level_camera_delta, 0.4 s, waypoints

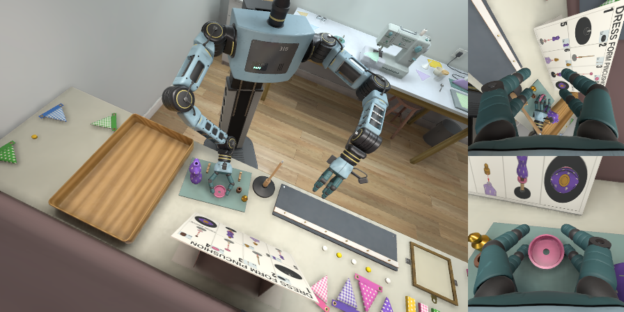R 85 897 350, -7 46 -89, -100 0 7, 46, tips 19 -32 131, 19 30 131, -19 36 131, -19 -36 131. L 430 655 286, -40 77 -50, -53 -64 -55, 44, tips 18 30 131, 19 -31 131, -19 -30 131, -19 30 131. Base. Camera 937, 14 85 51, 99 -16 0

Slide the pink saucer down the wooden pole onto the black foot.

R520438501500477500501t500500500i500501500m500490499r500509500 L500500500500500500501i500500500m500500500r500500500 B500500500
